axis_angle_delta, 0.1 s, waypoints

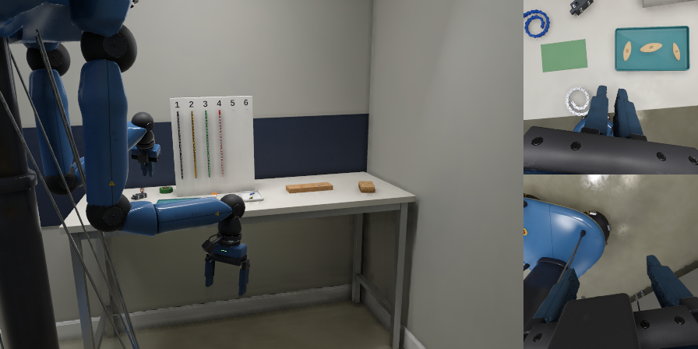R 318 -274 727, -15 -1 -99, 40 -91 -5, 94. L 400 294 954, 22 41 -89, 69 -71 -15, 14. Base. Camera -299 -1099 1283, 66 71 -23, 73 -68 -2

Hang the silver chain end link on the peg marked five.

right position: 0.0 0.0 0.0; rotation: 0.51 -0.03 -0.86 0.4
left position: -4.7 1.0 -6.4; rotation: -0.77 0.55 -0.31 13.5
base: 0.0 0.1 0.0
